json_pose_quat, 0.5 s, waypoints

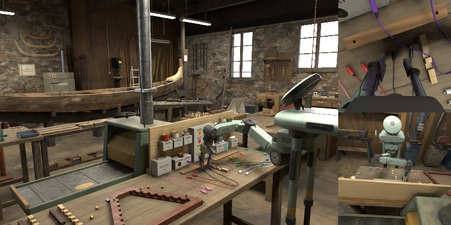R 665 201 67, 22 -8 -97, -33 -95 1, 45. Base. Camera -392 1554 698, 71 -68 -16, -70 -72 -2
{"arm": {"position": [0.665, 0.201, 0.067], "rotation": [0.023, 0.979, -0.164, 0.116], "gripper": 0.045}, "base": [0.000, 0.000, 0.000]}

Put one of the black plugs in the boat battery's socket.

{"arm": {"position": [0.664, 0.202, 0.061], "rotation": [0.020, 0.979, -0.165, 0.114], "gripper": 0.030}}
